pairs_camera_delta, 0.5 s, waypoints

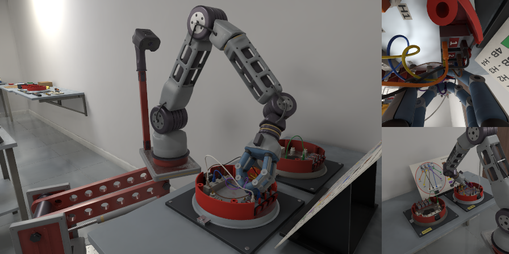R 152 157 657, -43 84 -33, 72 10 -69, 0, tips 19 -9 145, 18 7 144, -18 8 146, -18 -8 146. Base. Camera 414, -2 -96 -27

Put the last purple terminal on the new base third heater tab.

position x=+1 y=+0 z=-1 rotation rx=+0.3 ry=+0.0 rz=+0.4 grip=-1 thumb thumb_x=+0 thumb_y=+26 thumb_z=-16 index index_x=+0 index_y=-34 index_z=-23 middle middle_x=+0 middle_y=-38 middle_z=-27 ring ring_x=+0 ring_y=+38 ring_z=-28
